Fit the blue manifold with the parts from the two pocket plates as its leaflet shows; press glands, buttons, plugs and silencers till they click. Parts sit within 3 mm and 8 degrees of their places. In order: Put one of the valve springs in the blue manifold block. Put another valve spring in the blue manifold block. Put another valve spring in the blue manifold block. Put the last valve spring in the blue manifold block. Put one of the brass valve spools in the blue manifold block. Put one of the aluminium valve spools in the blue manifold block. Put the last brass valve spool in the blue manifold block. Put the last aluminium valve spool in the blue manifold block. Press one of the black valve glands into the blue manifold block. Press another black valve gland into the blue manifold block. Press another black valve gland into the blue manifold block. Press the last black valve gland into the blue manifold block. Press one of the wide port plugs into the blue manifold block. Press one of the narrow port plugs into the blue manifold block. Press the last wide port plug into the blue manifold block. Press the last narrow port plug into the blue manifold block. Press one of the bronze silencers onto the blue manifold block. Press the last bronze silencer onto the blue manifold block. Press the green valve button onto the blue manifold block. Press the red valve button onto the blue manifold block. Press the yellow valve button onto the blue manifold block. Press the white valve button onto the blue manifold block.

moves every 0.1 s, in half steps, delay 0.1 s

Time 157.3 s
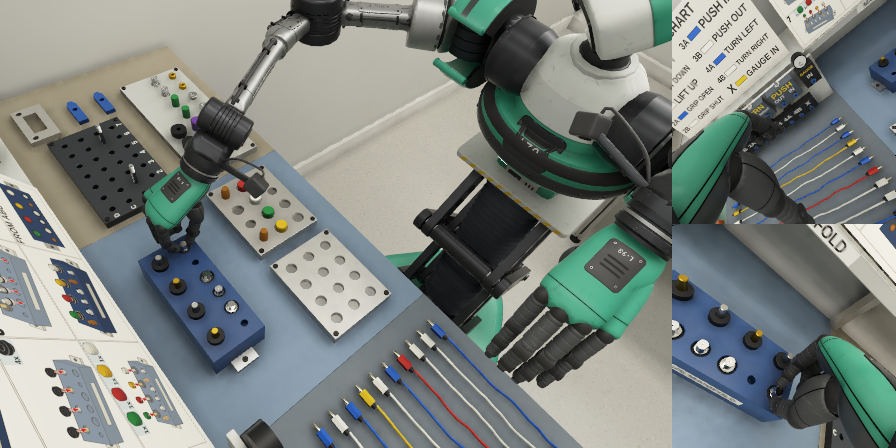C553 R455669353498600499426498433004t515532625i516559626m507544568r490542560l479540554e504618450 L566612300501600500574500568096t515512623i521394624m504394625r487393622l472396602e654605292

Rt500496500
hold
Rt500498500
hold
R500494500t501500500
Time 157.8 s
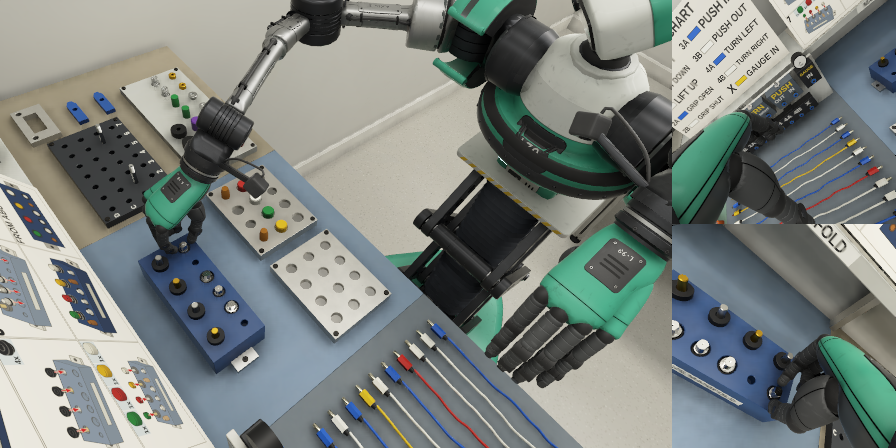C553 R455669353498600499426498433010t515529625i515563626m507544568r490542560l479540554e504618450 L566612300501600500574500568096t515512623i521394624m504394625r487393622l472396602e654605292

R500488500
R502482499501500497500t500501500m500500502r500500502l500500501
R502482499503500496500t500502500r500498503l500500502
R502488499r500499505e501488497
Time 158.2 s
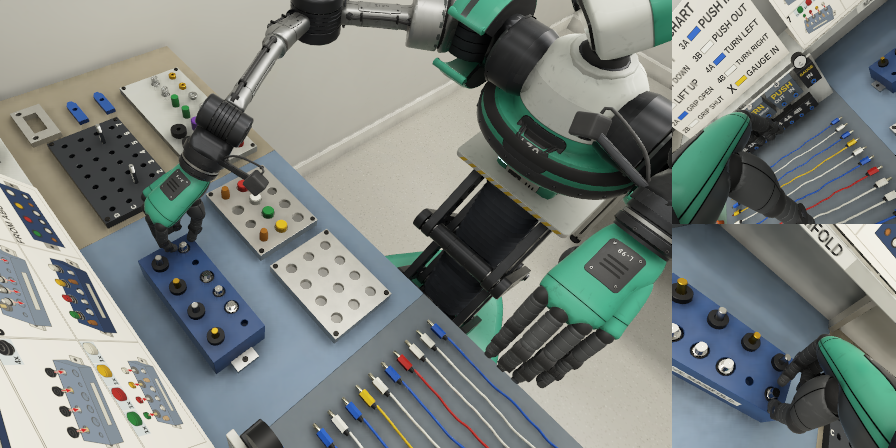C553 R455667353499600500426499433009t515529625i515563626m507544569r490541561l478540555e504617450 L566612300501600500574500568096t515512623i521394624m504394625r487393622l472396602e654605292

Rm499500502r500499503l500500502
Rm499500502r500500502
Rr500500502l500500502
R500498500t500502500i501497500m500500503l501499503
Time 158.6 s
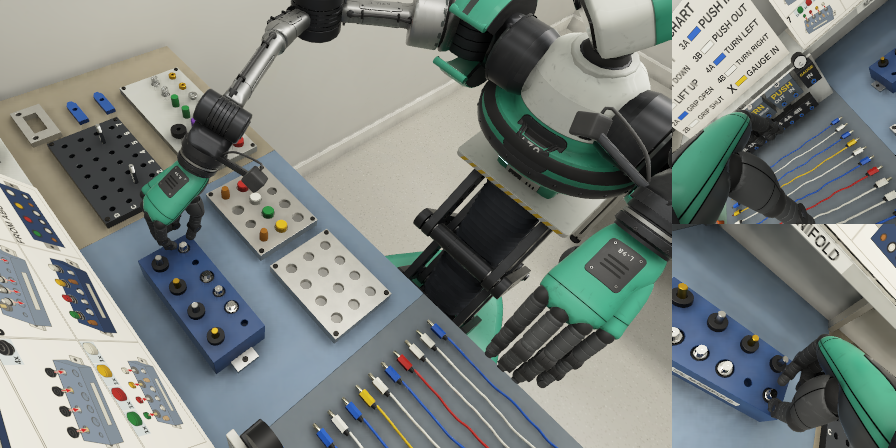C553 R455666353499600500426500433008t515531625i515563626m506544571r490540565l478540557e504616450 L566612300501600500574500568096t515512623i521394624m504394625r487393622l472396602e654604292

Rt500506500i501493500l501499502
R500496500
Rt500505500i501493500m500500501
R500500500t500505500i501493500
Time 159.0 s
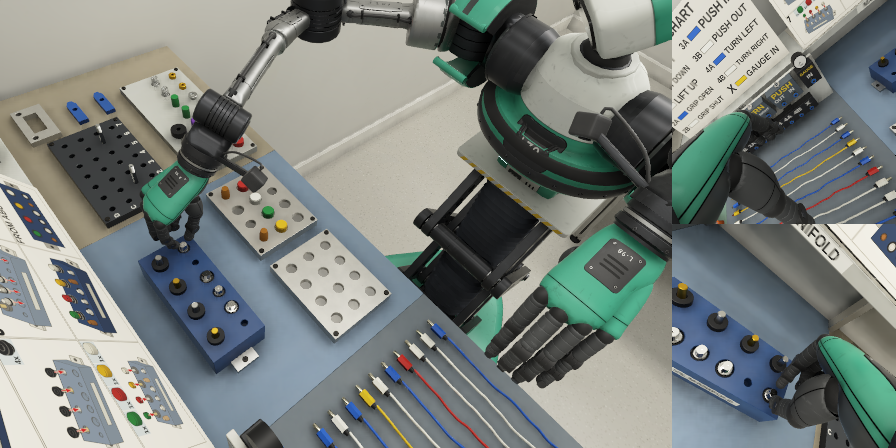C553 R455665353499600500426500433000t515536625i516557626m506544574r490540566l479539559e504616449 L566612300501600500574500568096t515512623i521394624m504394625r487393622l472396602e654604292

R500504500t500505500
R500506500t499505500i500496499
R500510500t500504499i501495499
R501516502t500506498i500494498m500500498r500500498l500500498
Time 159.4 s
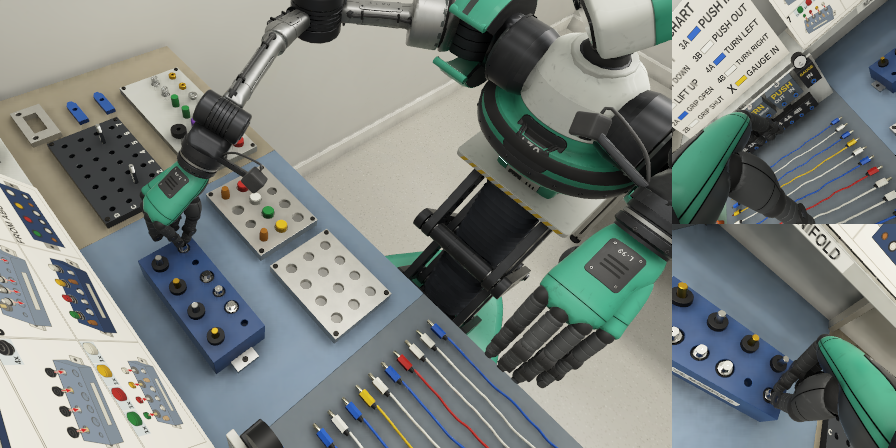C553 R455666353499600500426500433000t515539625i517552626m506544574r490540566l479539559e504616449 L566612300501600500574500568096t515512623i521394624m504394625r487393622l472396602e654604292

R501520502i501494498m500500497r500500497
R501528502t501510496i502490496m500500497l500500497
R501530502t501512495i502487495m500500497r500500497
Rm500500497r500500497l501501498
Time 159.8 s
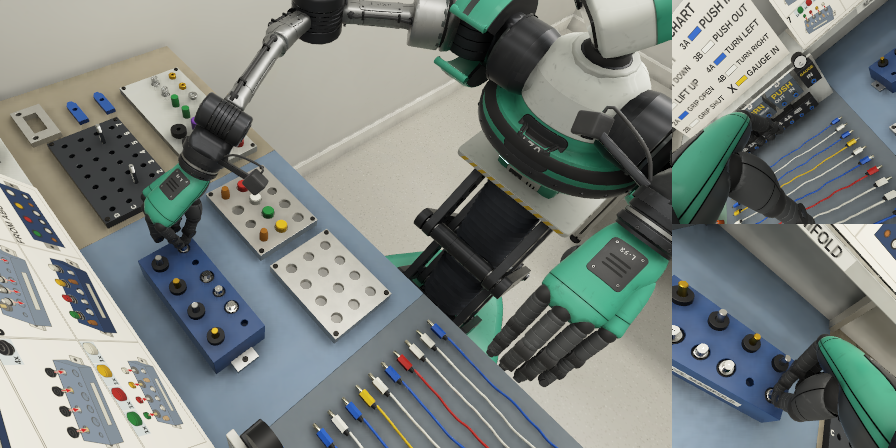C553 R455667353499600499426498433000t515540624i517551625m506544571r490540563l479539557e504617449 L567611300500600500574500568096t515512623i521394624m504394625r487393622l472396602e654604292

Rm500500497r500500497l501501498
Rt502512496m500500497r500500497l501501498
Rm500500497l500500498
R499522503t501509497i501492497m500500499r500500499l500500499
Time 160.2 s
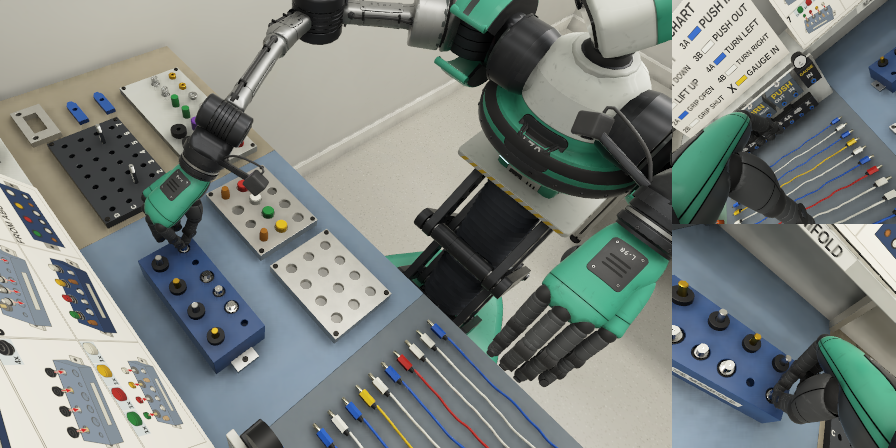C553 R455667353499600499426498433000t514540624i517550625m506544567r490540560l479540554e504617449 L567612300500600500574500568096t515512623i521394624m504394625r487393622l472396602e654605292

R499514503t501499499i500503500m500500503r500500502l500500502
R501508502t501490500i499514501m500500506r500501505l501498503
R501502502t500488500i498515500m500500506l500499505
R506490503t500489501i498517500m500500505r500501503l500499504
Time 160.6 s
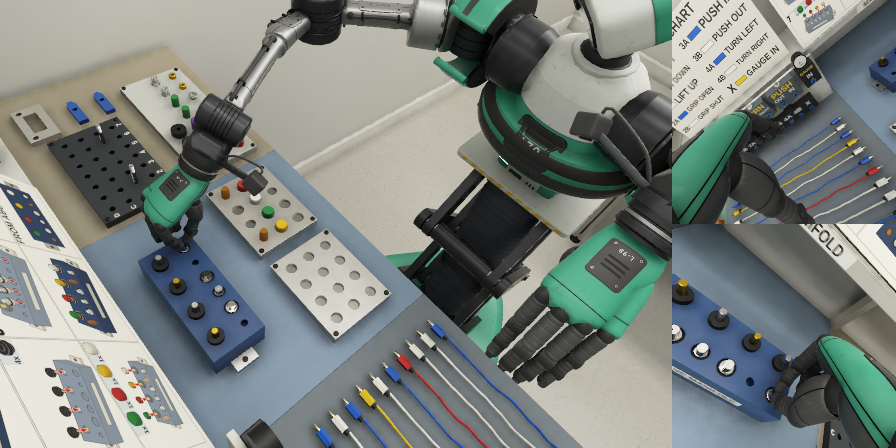C553 R455668353499600500426500433003t515533624i516558625m506544572r490540564l479539557e504617449 L566612300501600500574500568096t515512623i521394624m504394625r487393622l472396602e654605292

R513476507i498512500m500500502r500500502
R538474516t500498500i499503500m500500501
R568484530i500499500
R589494541r500500501e508490563
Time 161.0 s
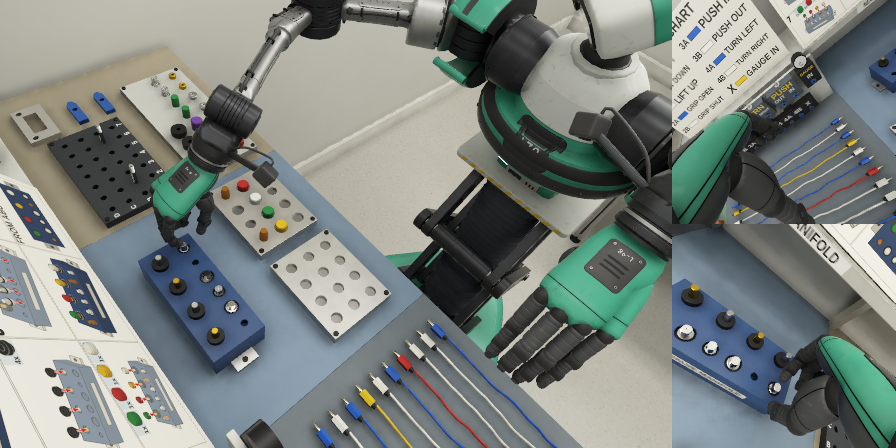C553 R463664356499600500426499433013t515527624i515568625m506544574r490540565l479539559e504616455 L566612300501600500574500568096t515512623i521394624m504394625r487393622l472396602e654604292

R601500547i500498500
R600512545
R593526540
R566542527
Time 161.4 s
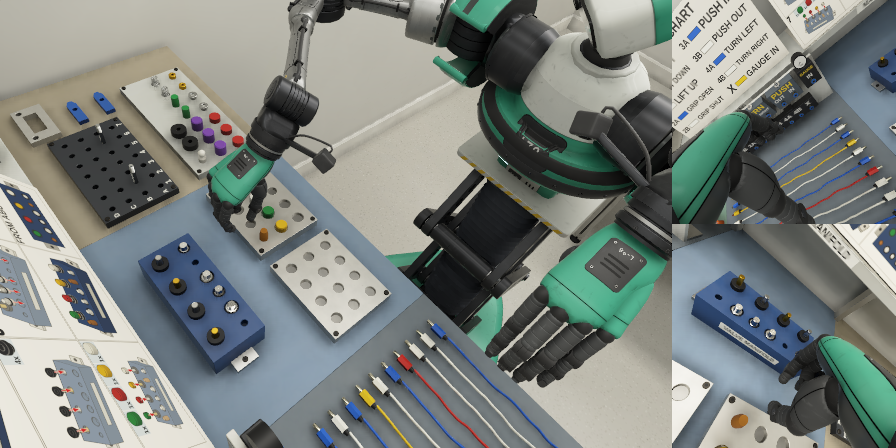C553 R483666365499600500426499433013t515527624i515566625m506544574r490540566l479539559e507615467 L566612300501600500574500568096t515512623i521394624m504394625r487393622l472396602e654604292

R534554514
R512552505
R503536501
R500518500
